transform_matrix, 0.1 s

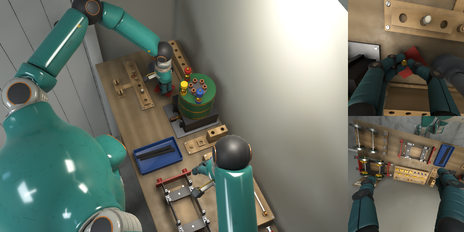R 295 -302 405, 1 -1 -100, 0 100 -1, 126, tips 0 -75 146, 12 74 147, -12 74 147. L 508 219 34, -1 1 -100, 18 98 1, 1, tips 0 10 145, 12 -9 146, -12 -7 146. Base. Camera 30 -445 1277, 31 38 -87, 80 -61 2
right matrix: -1.000 -0.001 0.007 0.295 -0.001 1.000 -0.005 -0.302 -0.007 -0.005 -1.000 0.405; gripper: 0.126; thumb: 0.000 -0.075 0.146; index: 0.012 0.074 0.147; middle: -0.012 0.074 0.147
left matrix: -0.983 0.182 -0.008 0.508 0.182 0.983 0.013 0.219 0.010 0.012 -1.000 0.034; gripper: 0.001; thumb: 0.000 0.010 0.145; index: 0.012 -0.009 0.146; middle: -0.012 -0.007 0.146
base: 0.000 0.000 0.000

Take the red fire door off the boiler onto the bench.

left matrix: -0.983 0.181 -0.014 0.507 0.182 0.981 -0.071 0.220 0.001 -0.072 -0.997 0.022; gripper: 0.000; thumb: 0.000 -0.002 0.139; index: 0.012 -0.001 0.143; middle: -0.012 0.001 0.143
